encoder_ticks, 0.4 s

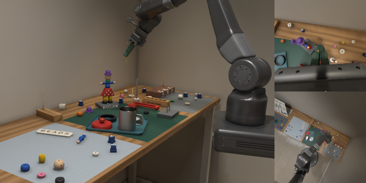R joints 33 39 68 22 45 139, 619 -362 259, 55 -4 -83, -7 -100 0, 3. Torso joints 461. Base. Camera 222 1256 458, 20 -95 -23, -98 -21 4
2422,2497,2820,2301,2558,3632,3,461,0,0,2048

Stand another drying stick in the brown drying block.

2529,2505,2804,2312,2579,3604,0,461,0,0,2048
